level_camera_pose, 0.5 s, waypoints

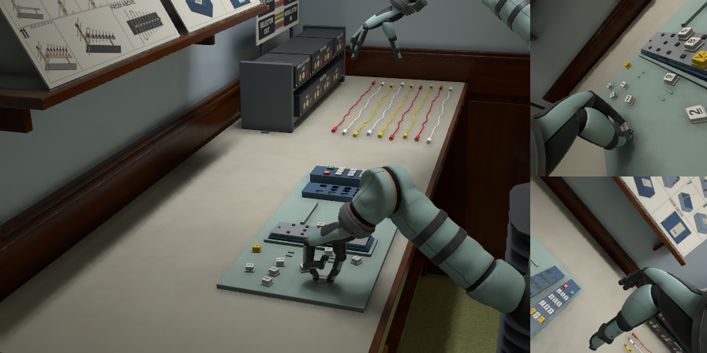R 243 335 1575, 0 100 0, -96 0 30, 81, tips 13 -10 103, 18 89 104, 3 90 105. L 87 605 1065, -3 100 1, 97 3 -25, 5, tips 13 -26 104, 13 -51 106, 5 -37 62. Base. Camera 1429, -1 37 93, 100 2 0
R561584644500600500404500530081t500500500i500500500m500500500 L522651516497600501597503475005t500500500i500500500m500500500 B500500500

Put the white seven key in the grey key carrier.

L522647517497600501597503475000t500494498i501507498m500500497 B500499500
